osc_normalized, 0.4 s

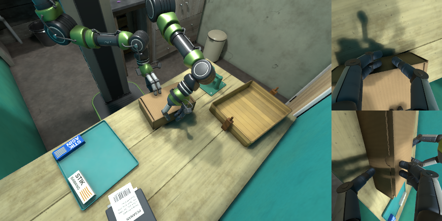R 501 65 845, 79 -5 -61, 61 -5 79, 52, tips 0 -35 145, 12 35 146, -12 35 146. L 663 56 843, 7 -20 -98, -28 -94 17, 21, tips 0 20 146, 12 -18 147, -12 -18 146. Base. Camera 926 -194 1413, -45 35 -82, 56 82 5

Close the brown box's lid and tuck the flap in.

[0.001, 0.004, -0.040, 0.000, 0.000, 0.000, 0.20, 0.000, 0.000, 0.000, 0.000, -0.006, 0.006, 0.000, -0.007, 0.006, 0.000, 0.000, 0.000, 0.000, 0.000, 0.000, 0.68, 0.000, -0.008, -0.001, 0.000, 0.000, 0.000, 0.000, 0.000, 0.000, 0.000, 0.000, 0.000]
